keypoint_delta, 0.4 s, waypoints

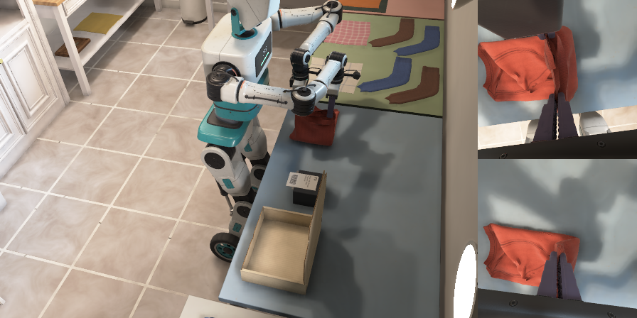R 300 1318 1620, -5 100 -5, -26 -6 -96, 4. L 181 1318 1652, 3 100 -8, -27 -7 -96, 4. Base. Camera 1452, -5 69 72, 100 7 0

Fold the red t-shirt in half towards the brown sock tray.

R491500469498500497498500507 L496500481498500503498500493 B500500543
